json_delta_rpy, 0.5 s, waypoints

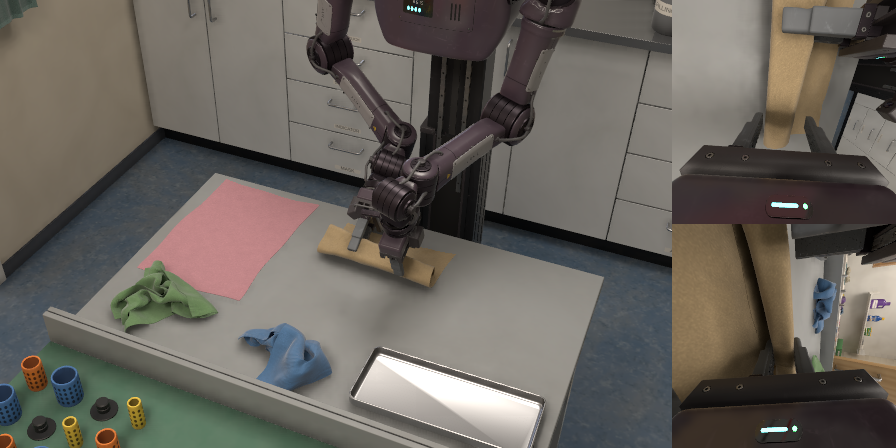R 387 -64 872, 88 -1 -47, 47 -1 88, 24. L 401 53 901, -35 1 -94, -94 1 35, 60. Base. Camera 1699 501 2069, -71 -33 -62, -41 91 -1

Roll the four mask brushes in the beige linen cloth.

{"right": {"rotation": {"roll": 0.1, "pitch": 0.0, "yaw": 0.0}, "grip": 0.18}, "left": {"position": {"x": -6.8, "y": 0.4, "z": -31.6}, "rotation": {"roll": -0.3, "pitch": 0.0, "yaw": 0.3}}, "base": {"forward": 0.0, "left": 0.1, "turn_left": 0.0}}
